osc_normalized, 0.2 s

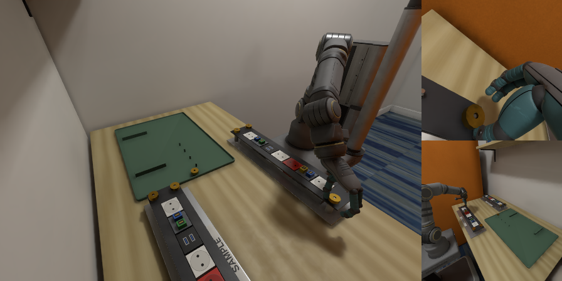R 390 331 64, 2 4 -100, 28 96 5, 42, tips 6 12 104, 18 67 105, 4 66 105. Base. Camera 794 451 453, -40 -73 -55, -87 50 -3

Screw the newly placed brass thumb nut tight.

[-0.026, -0.067, -0.007, -0.072, 0.021, -0.001, -0.20, 0.021, -0.010, 0.005, 0.000, 0.000, 0.000, 0.000, 0.000, 0.000, 0.000, 0.000, 0.000]
